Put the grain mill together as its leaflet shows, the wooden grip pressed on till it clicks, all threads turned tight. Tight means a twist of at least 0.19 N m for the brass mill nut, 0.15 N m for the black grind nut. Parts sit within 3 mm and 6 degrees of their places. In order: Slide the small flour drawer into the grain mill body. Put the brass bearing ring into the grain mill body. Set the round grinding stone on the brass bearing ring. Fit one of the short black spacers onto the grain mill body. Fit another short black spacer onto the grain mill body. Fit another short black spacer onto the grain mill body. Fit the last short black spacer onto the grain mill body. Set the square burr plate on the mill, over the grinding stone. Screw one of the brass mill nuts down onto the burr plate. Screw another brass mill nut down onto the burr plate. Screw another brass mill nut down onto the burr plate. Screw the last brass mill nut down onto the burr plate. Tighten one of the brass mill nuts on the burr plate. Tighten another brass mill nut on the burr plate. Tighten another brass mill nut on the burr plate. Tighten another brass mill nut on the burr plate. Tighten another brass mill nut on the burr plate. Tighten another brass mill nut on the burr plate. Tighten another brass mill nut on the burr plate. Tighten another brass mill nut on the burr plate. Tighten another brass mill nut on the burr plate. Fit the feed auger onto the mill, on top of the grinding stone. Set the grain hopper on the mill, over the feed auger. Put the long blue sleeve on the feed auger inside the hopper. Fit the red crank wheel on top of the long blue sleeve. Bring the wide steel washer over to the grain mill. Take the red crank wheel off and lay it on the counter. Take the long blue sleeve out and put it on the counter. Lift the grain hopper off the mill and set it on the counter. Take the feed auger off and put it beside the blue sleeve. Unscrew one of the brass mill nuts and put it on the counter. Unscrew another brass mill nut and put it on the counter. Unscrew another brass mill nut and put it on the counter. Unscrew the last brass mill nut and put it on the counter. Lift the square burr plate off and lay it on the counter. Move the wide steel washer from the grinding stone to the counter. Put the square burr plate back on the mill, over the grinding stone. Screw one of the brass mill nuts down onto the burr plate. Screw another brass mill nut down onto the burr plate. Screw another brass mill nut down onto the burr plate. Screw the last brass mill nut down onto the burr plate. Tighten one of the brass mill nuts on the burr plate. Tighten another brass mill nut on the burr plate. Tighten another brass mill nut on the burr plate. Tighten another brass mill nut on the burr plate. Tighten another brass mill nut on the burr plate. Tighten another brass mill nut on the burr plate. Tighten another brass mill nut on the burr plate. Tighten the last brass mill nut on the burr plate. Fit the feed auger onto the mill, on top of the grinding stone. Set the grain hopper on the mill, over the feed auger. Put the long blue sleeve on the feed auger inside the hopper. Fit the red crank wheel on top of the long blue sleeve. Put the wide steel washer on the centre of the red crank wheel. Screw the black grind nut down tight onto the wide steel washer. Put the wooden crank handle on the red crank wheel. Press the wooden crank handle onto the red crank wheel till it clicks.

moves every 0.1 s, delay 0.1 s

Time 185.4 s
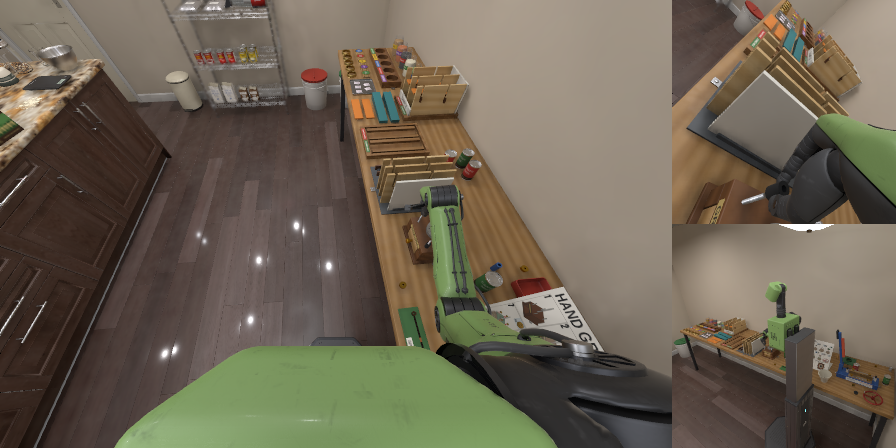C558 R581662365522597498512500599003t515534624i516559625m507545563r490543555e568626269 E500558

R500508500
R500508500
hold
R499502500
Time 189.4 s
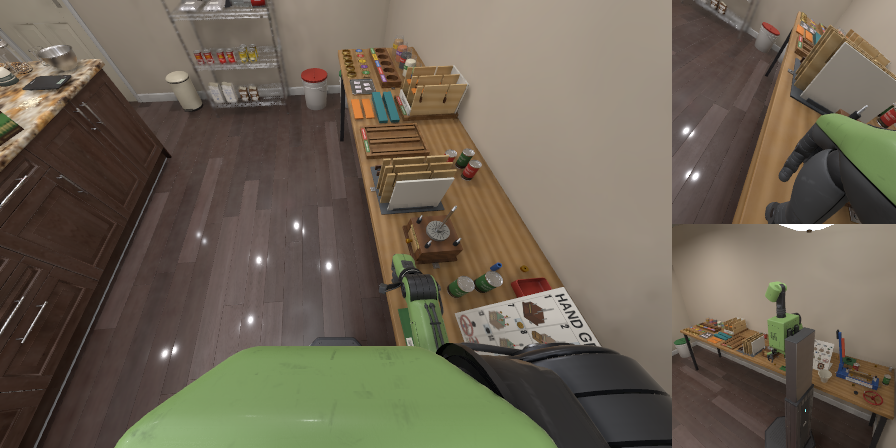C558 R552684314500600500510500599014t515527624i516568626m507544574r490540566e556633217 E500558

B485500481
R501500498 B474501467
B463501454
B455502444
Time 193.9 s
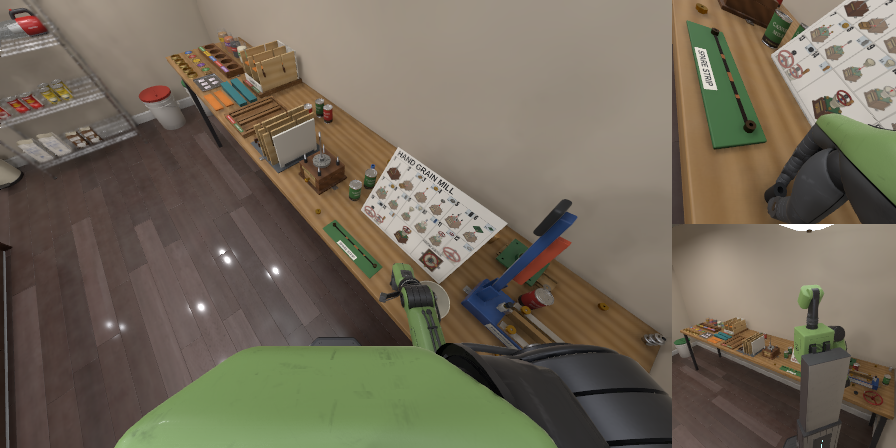C558 R554697312500600500511500599003t515532624i516558625m507544572r490540563e557632216 E500558

Rt500505499i500496499m500500497
Rm500500497r500500497
Rm500500497r500501498
R500498501t501505499
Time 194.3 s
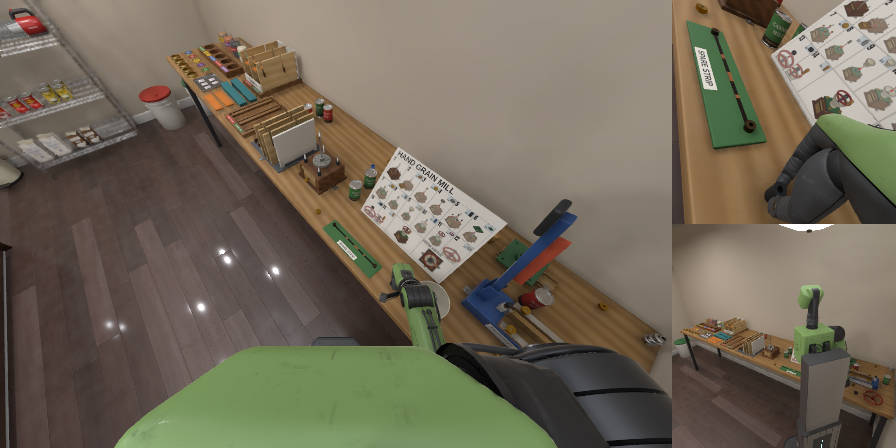C558 R554697312500600500511500599004t515533624i516559626m507544568r490540560e557632216 E500558

R499487505
R498477511
R494480528
R490490545499499501500
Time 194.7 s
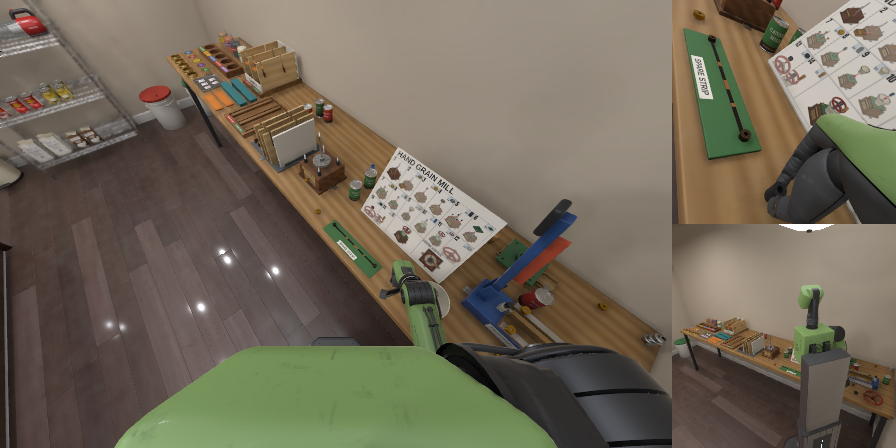C558 R554692314500600500511500599004t515532624i516559626m507544566r490541559e557632217 E500558

R486494555499498501500
R484493556499497501500
R482489553500497501500t501506498i501494498
R481486551500496502500t500507498i501493498r500501500
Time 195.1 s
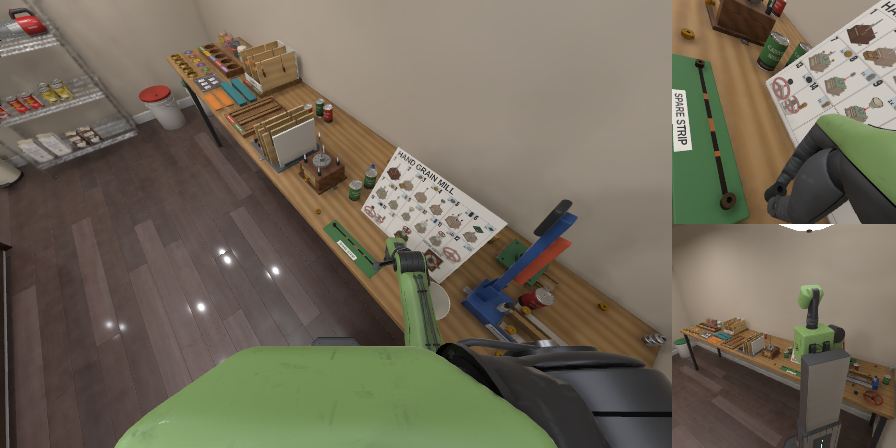C558 R548688334499600499509501600004t515532624i516559626m507544566r490541559e551635237 E500558

R480482549500496502500t500506498i501494498m500500499r500501499
R479479548500495501500t500505499i501495499
R478477546500495501500r500500501
R476474544500494501500m500500501
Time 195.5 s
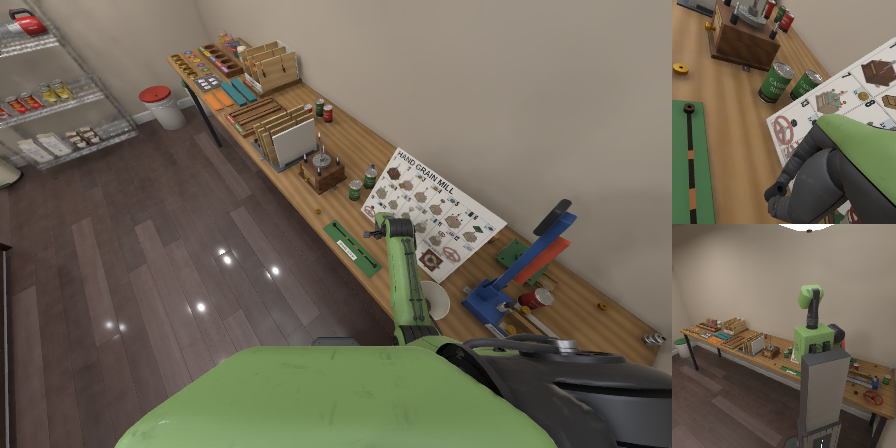C558 R540681355497600498502502600004t515533624i516559625m507544566r490542558e545633259 E500558

R476471542501494501500
R475469540501494501500
R474467538501493501500
R473464536500492500500
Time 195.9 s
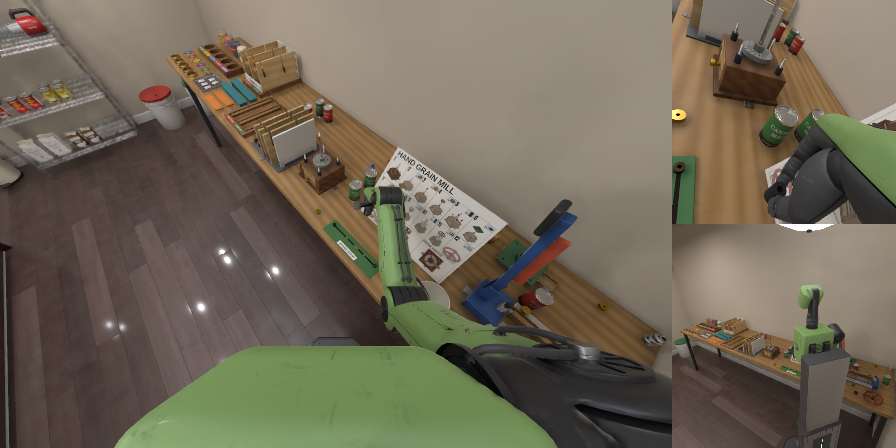C558 R530669373495600498494501600004t515533624i516559626m507544566r490542559e540626277 E500558

R474462533500492500500
R474460531501493500500
R474459528501492499500
R473457525501492499500
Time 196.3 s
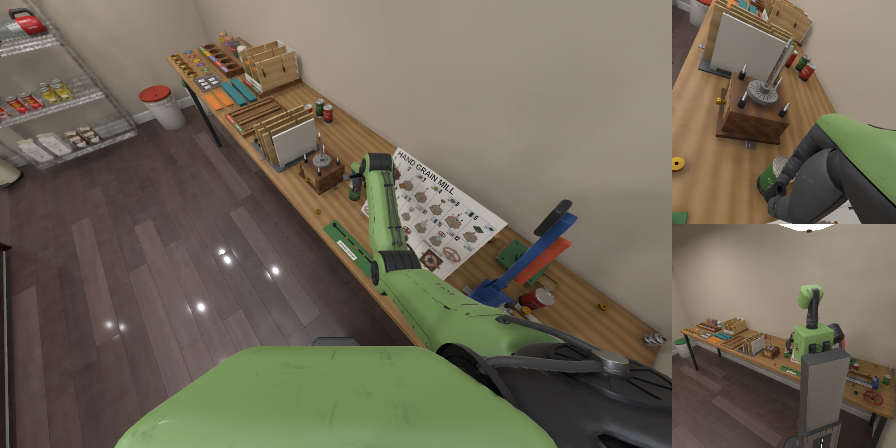C558 R519654387496600498483501598004t515533624i516559626m507544567r490542559e534614293 E500558

R473456523501491499500
R473455520501491498500
R476457517501492498500
R479463512502493499500
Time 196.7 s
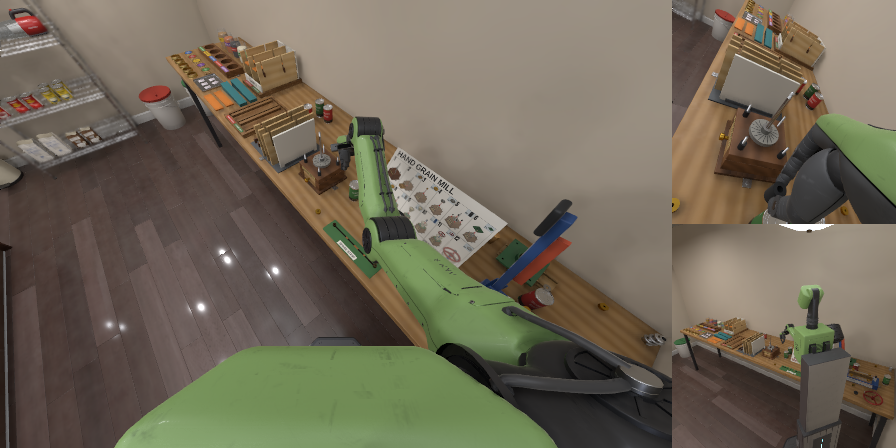C558 R508635397498600499470501595004t515533624i516559626m507544567r490542559e529600305 E500558

R487478506501496499500
hold
R500500500
Rt501505498i500495498
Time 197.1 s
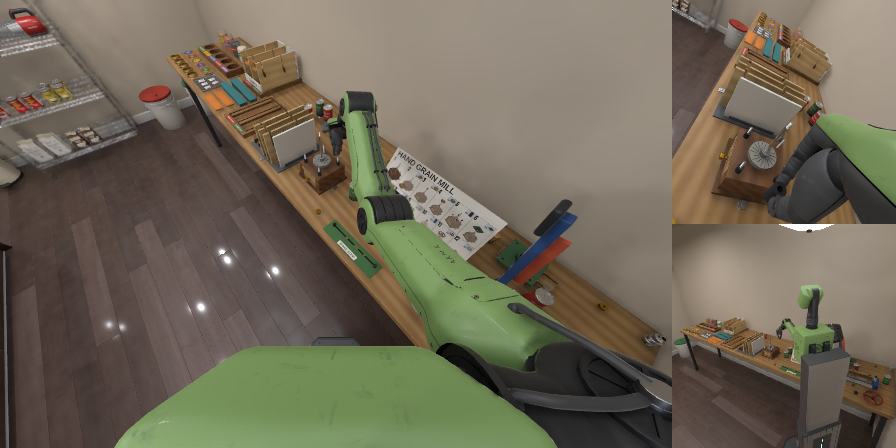C558 R502625401500600500464500593004t515533624i516559626m507544567r490542559e526592309 E500558

B500500500
B507500501
B518500503
B532500500
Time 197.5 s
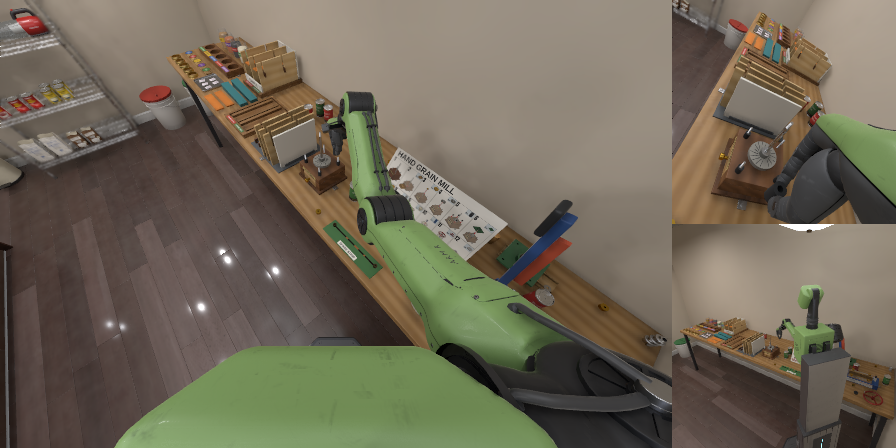C558 R502625401500600500464500593004t516533624i516559625m507544567r490542559e526592310 E500558

B544499494
B554499495
B561498498
B564498500
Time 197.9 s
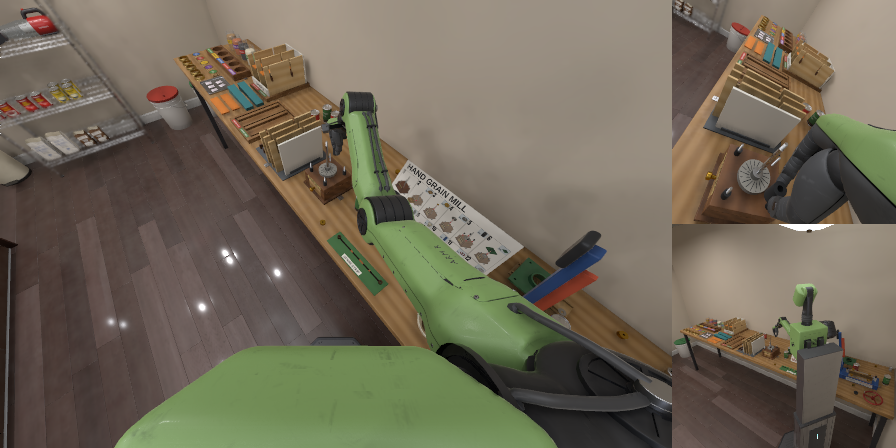C558 R502625401500600500464500593004t516533624i516559625m507544567r490542559e527592309 E500558

B564498502
B561498505
B556498505
R500499499 B547498506
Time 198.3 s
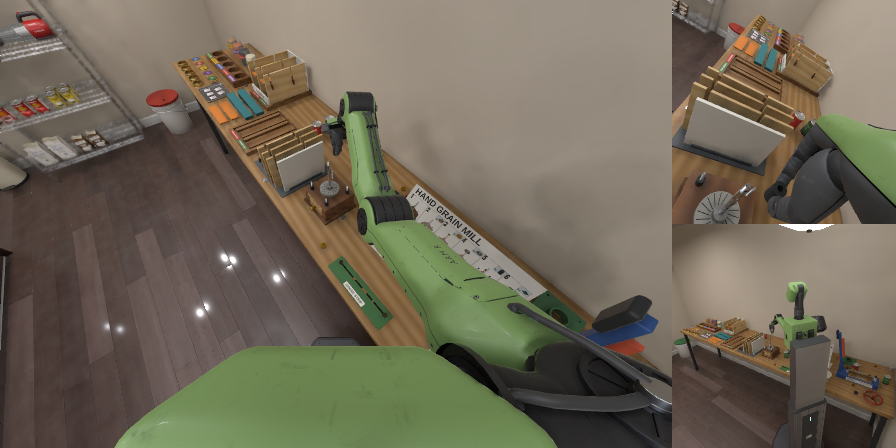C558 R502626401500600500464500593004t516533624i516559625m507544567r490542559e526592309 E500558

B536498506
B523498505
hold
hold
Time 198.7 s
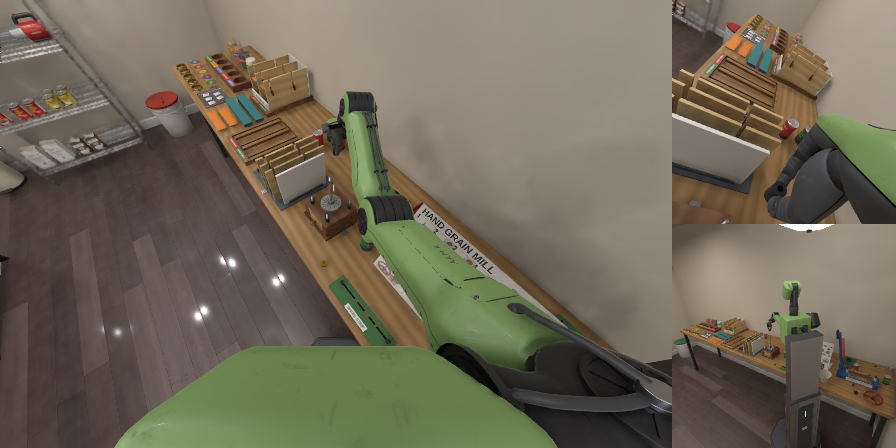C558 R502626400500600500464500593004t516533624i516559625m507544567r490542559e526592308 E500558

hold
hold
hold
hold
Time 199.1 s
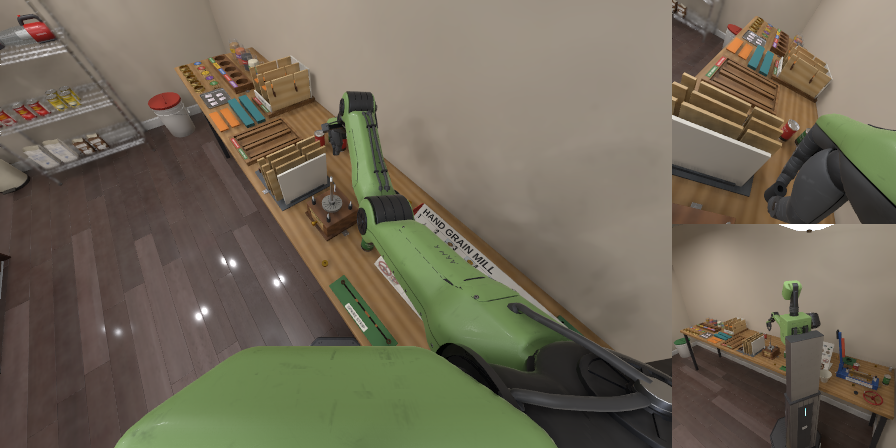C558 R502625401500600500464500593004t516533624i516559625m507544567r490542559e526592310 E500558

R500502501 B500500500
R500505499e500506500
R500512498e500514500
R500520499e500520500
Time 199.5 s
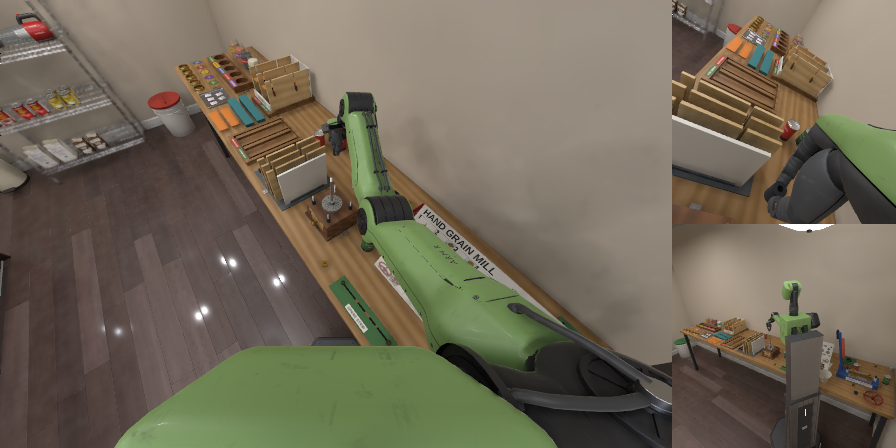C558 R502626401500600500464500593004t516533624i516559625m507544567r490542559e526592309 E500558

R500525501e500522499
R500527501e500522499
R500522500e500521500
R500520499e500521500
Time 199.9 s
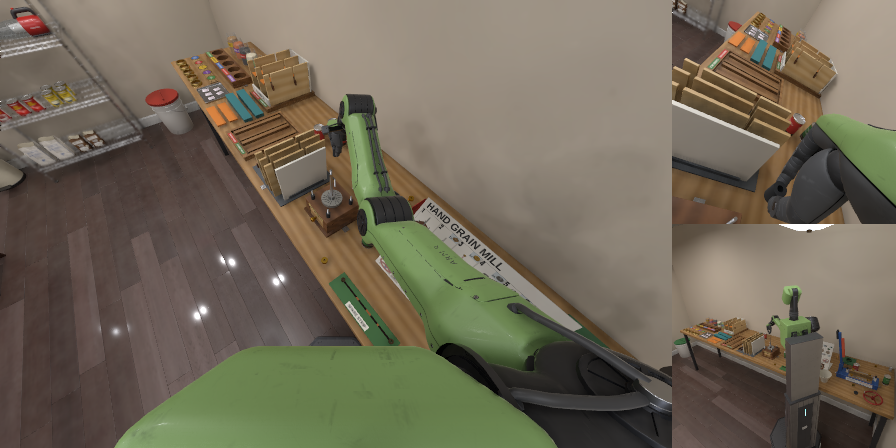C558 R502628401500600500464500593004t516533624i516559625m507544567r490542559e526594309 E500558

R500520500e500521500
R500522500e500521500
R500519501e500520500
R500520500e500521500
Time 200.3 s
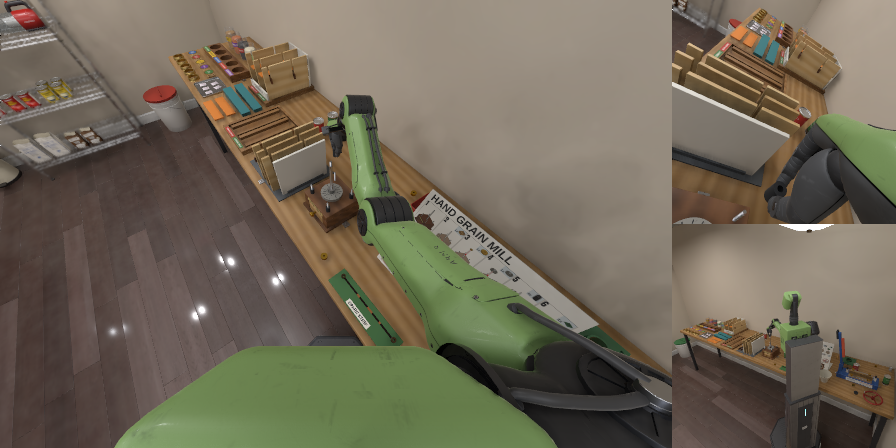C558 R502627401500600500464500593004t516533624i516559625m507544567r490542559e526593309 E500558

R499520500e500521500
R499522499e500522500
R500521500e500522500
R500520500e500522500
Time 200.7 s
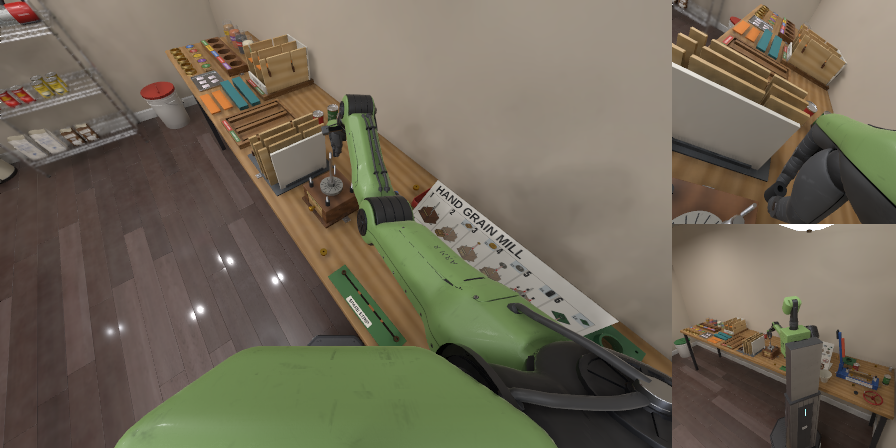C558 R502627401500600500464500593004t516533624i516559625m507544567r490542559e526592309 E500558

R500514500e500519501
R500507500e500511501
hold
hold
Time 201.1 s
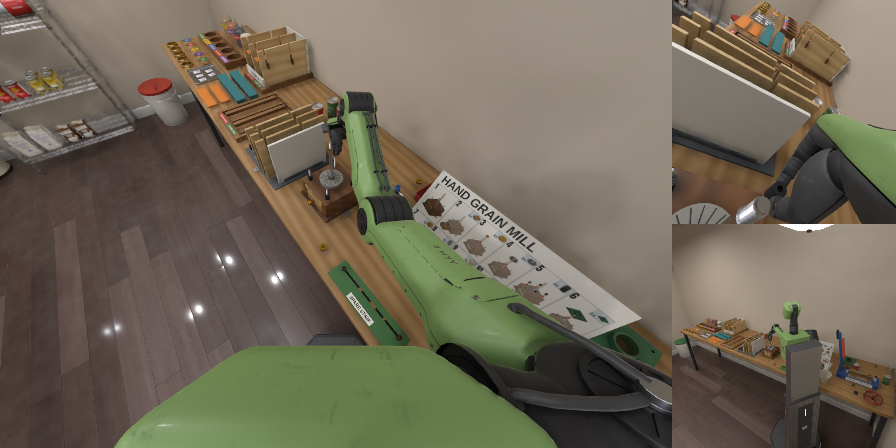C558 R502625401500600500464500593004t516533624i516559625m507544567r490542559e526592309 E500558

hold
hold
R498496502
R497492503
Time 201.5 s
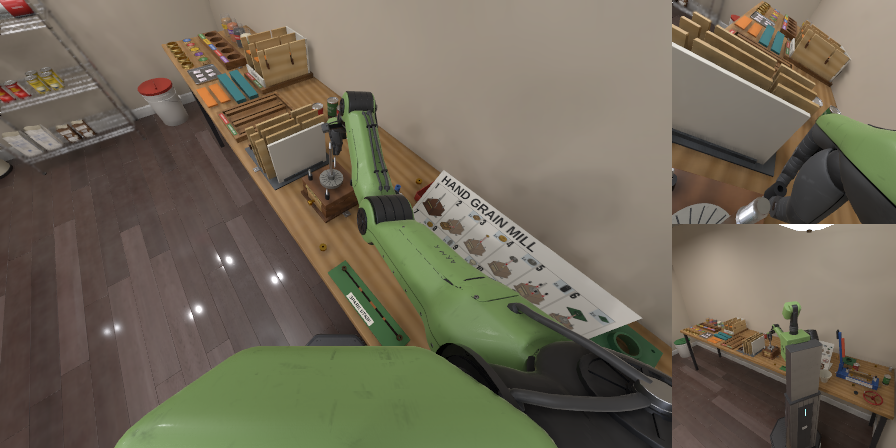C558 R502625401500600500464500593004t516533624i516559625m507544567r490542559e526591309 E500558

R497497503
R499507501
R500508500
hold
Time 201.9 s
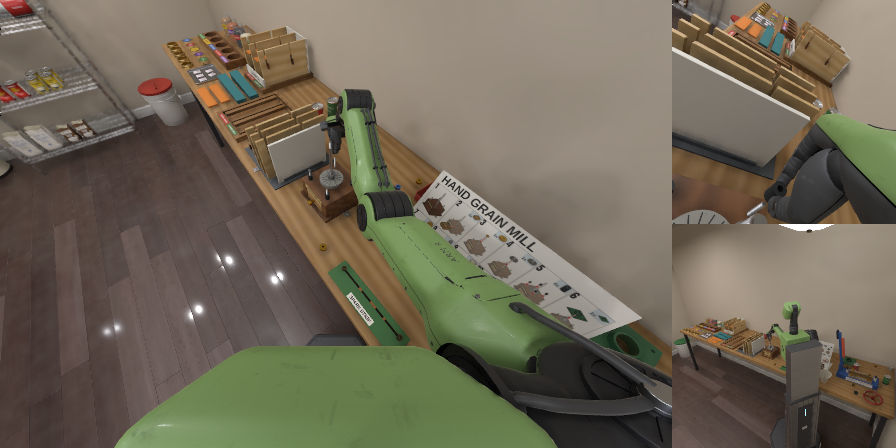C558 R501625402500600500464500593004t516533624i516559625m507544567r490542559e526590310 E500558

hold
hold
R500504499
R501508498
R501510499
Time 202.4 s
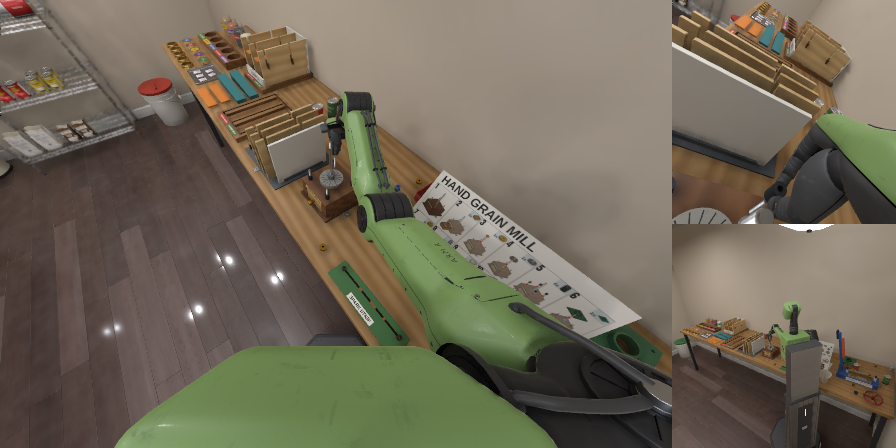C558 R501627402500600500464500593004t516533624i516559625m507544567r490542559e526591310 E500558

R501509500
R500509500
R500508499
R500505499
